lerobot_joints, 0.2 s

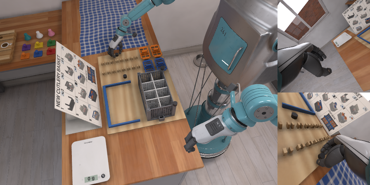R joints 57 47 -82 46 110 -28 -37, 555 -430 25, 0 0 -100, 95 30 0, 29, tips 15 25 125, 21 69 125, 4 69 125. L joints 87 73 -64 105 76 -80 30, 480 390 393, 0 0 -100, -100 1 0, 40, tips 15 -19 124, 21 -74 125, 4 -74 125. Torso joints 498. Base. Camera 706 564 1027, -15 -54 -83, -94 34 -5
{"right_j1.pos": 57.0, "right_j2.pos": 47.2, "right_j3.pos": -81.8, "right_j4.pos": 46.5, "right_j5.pos": 109.6, "right_j6.pos": -28.1, "right_j7.pos": -37.1, "right_grip.pos": 30, "right_thumb_x.pos": 15.3, "right_thumb_y.pos": 24.5, "right_thumb_z.pos": 124.6, "right_index_x.pos": 21.4, "right_index_y.pos": 68.8, "right_index_z.pos": 124.9, "right_middle_x.pos": 4.1, "right_middle_y.pos": 68.7, "right_middle_z.pos": 124.9, "left_j1.pos": 87.0, "left_j2.pos": 73.0, "left_j3.pos": -63.6, "left_j4.pos": 104.9, "left_j5.pos": 75.8, "left_j6.pos": -79.6, "left_j7.pos": 30.1, "left_grip.pos": 42, "left_thumb_x.pos": 14.8, "left_thumb_y.pos": -19.1, "left_thumb_z.pos": 124.2, "left_index_x.pos": 21.0, "left_index_y.pos": -73.9, "left_index_z.pos": 125.2, "left_middle_x.pos": 4.2, "left_middle_y.pos": -74.3, "left_middle_z.pos": 125.4, "t1.pos": 498.0, "forward.pos": 0.0, "left.pos": 0.0, "turn_left.pos": 0.0}

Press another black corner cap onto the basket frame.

{"right_j1.pos": 57.0, "right_j2.pos": 47.2, "right_j3.pos": -81.8, "right_j4.pos": 46.5, "right_j5.pos": 109.5, "right_j6.pos": -28.1, "right_j7.pos": -37.1, "right_grip.pos": 24, "right_thumb_x.pos": 15.3, "right_thumb_y.pos": 30.5, "right_thumb_z.pos": 124.6, "right_index_x.pos": 21.4, "right_index_y.pos": 65.8, "right_index_z.pos": 125.9, "right_middle_x.pos": 4.1, "right_middle_y.pos": 64.7, "right_middle_z.pos": 125.9, "left_j1.pos": 87.0, "left_j2.pos": 73.0, "left_j3.pos": -63.6, "left_j4.pos": 104.9, "left_j5.pos": 75.8, "left_j6.pos": -79.6, "left_j7.pos": 30.1, "left_grip.pos": 42, "left_thumb_x.pos": 14.6, "left_thumb_y.pos": -18.8, "left_thumb_z.pos": 124.0, "left_index_x.pos": 21.0, "left_index_y.pos": -74.1, "left_index_z.pos": 125.2, "left_middle_x.pos": 4.3, "left_middle_y.pos": -74.5, "left_middle_z.pos": 124.9, "t1.pos": 498.0, "forward.pos": 0.0, "left.pos": 0.0, "turn_left.pos": 0.0}
